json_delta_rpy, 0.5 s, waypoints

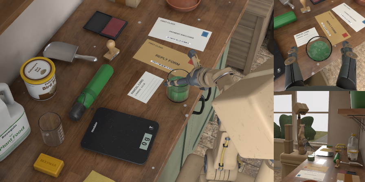R 285 -263 113, 67 -37 -64, -48 -88 0, 106, tips 0 -63 122, 10 62 123, -10 62 123. Camera -20 675 1245, 28 -56 -78, -90 -44 -1

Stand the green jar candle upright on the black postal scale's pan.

{"arm": {"position": {"x": 2.5, "y": -0.1, "z": -20.7}, "rotation": {"roll": 0.5, "pitch": -0.2, "yaw": 0.0}, "grip": 0.96, "thumb": {"thumb_x": 0.0, "thumb_y": 5.0, "thumb_z": 0.0}, "index": {"index_x": 0.0, "index_y": -5.0, "index_z": 0.0}, "middle": {"middle_x": 0.0, "middle_y": -5.0, "middle_z": 0.0}}}
